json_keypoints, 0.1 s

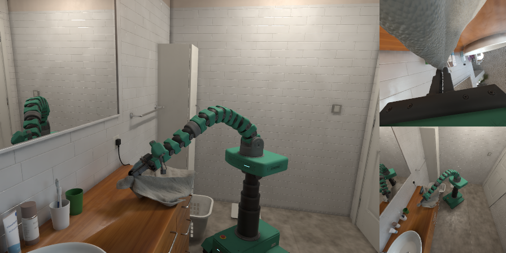R 935 86 331, 91 11 -41, -12 99 0, 4. Camera 1345 1153 799, -55 -81 -20, -83 55 3
{"arm": {"points": [826.5, 72.0, 380.2, 936.7, 73.7, 331.4, 933.8, 97.7, 331.5]}}

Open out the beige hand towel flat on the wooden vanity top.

{"arm": {"points": [849.1, 58.7, 350.7, 960.6, 59.4, 305.3, 958.7, 79.3, 305.3]}}
